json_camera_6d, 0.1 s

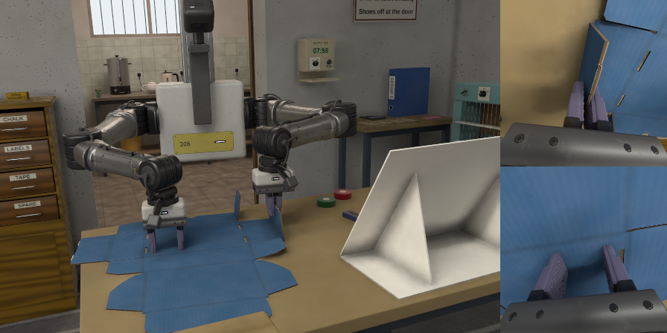R -193 180 1023, 4 97 24, -98 8 -17, 50. L 59 107 1106, 4 97 24, -98 8 -17, 6. Base. Camera 431, -3 -97 -24
{"right": {"position": [-0.193, 0.180, 1.023], "rotation": [0.183, 0.230, -0.956, -0.983, 0.078, -0.169], "gripper": 0.050}, "left": {"position": [0.059, 0.107, 1.106], "rotation": [0.186, 0.229, -0.956, -0.982, 0.081, -0.172], "gripper": 0.006}, "base": [0.000, 0.000, 0.000]}

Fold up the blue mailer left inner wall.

{"right": {"position": [-0.193, 0.191, 1.028], "rotation": [0.185, 0.230, -0.955, -0.982, 0.077, -0.171], "gripper": 0.050}, "left": {"position": [0.066, 0.106, 1.108], "rotation": [0.188, 0.229, -0.955, -0.982, 0.080, -0.174], "gripper": 0.000}, "base": [0.000, 0.000, 0.000]}
